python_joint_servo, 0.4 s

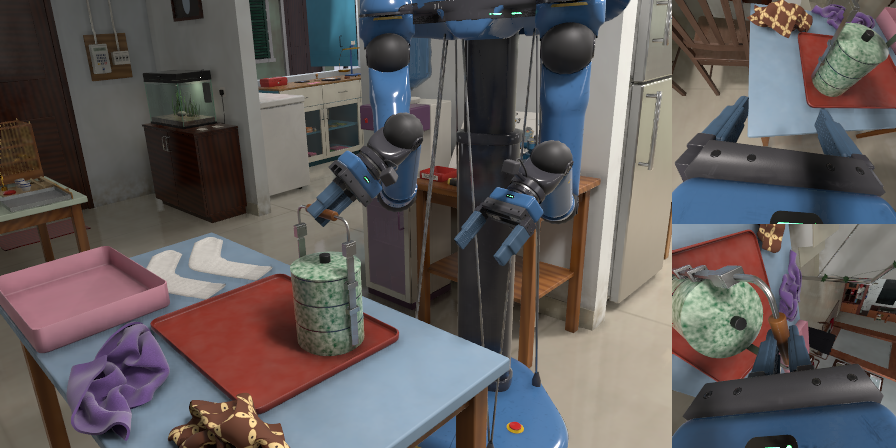R joints -27 25 109 -50 -101 121, 607 -134 273, 60 -53 -60, 58 -23 78, 17. L joints 4 -7 136 27 -84 153, 492 142 199, 67 -41 -62, -52 -85 0, 94. Torso joints 645. Base. Camera 1464 392 598, -82 -47 -33, -48 88 -6
right.servo_j([-0.471, 0.432, 1.896, -0.866, -1.769, 2.120])
right.gripper.move(0.017)
left.servo_j([0.069, -0.120, 2.374, 0.478, -1.461, 2.675])
left.gripper.move(0.094)
torso.move(0.645)
base.move(0.000, 0.000, 0.000)

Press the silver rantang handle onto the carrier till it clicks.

right.servo_j([-0.472, 0.417, 1.886, -0.864, -1.753, 2.140])
right.gripper.move(0.000)
